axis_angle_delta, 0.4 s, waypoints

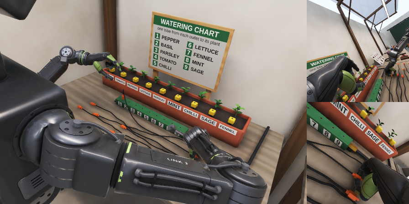R 521 -306 -4, 0 0 -100, 100 -1 0, 2, tips 18 33 106, 19 58 108, 6 44 69, -10 40 61, -21 40 56. L 486 117 253, 22 -73 -64, -42 52 -74, 23, tips 15 -20 125, 15 -73 125, 6 -43 74, -10 -40 66, -21 -39 59. Base. Camera -97 -470 664, 70 45 -56, 58 -81 8

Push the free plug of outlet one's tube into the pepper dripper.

right position: 0.0 0.0 0.5; rotation: -0.30 0.88 -0.37 0.2; gripper: 0.0; thumb: 0.0 0.5 -0.3; index: 0.1 -0.8 -0.4; middle: 0.0 0.0 -0.5; ring: 0.0 0.0 -0.3; little: 0.0 0.1 -0.3
left position: 0.1 0.0 0.0; gripper: 2.3; thumb: 0.0 0.0 0.0; index: 0.0 0.0 0.0; middle: 0.0 0.0 0.0; ring: 0.0 0.0 0.0; little: 0.0 0.0 0.0
base: 0.0 0.0 0.0
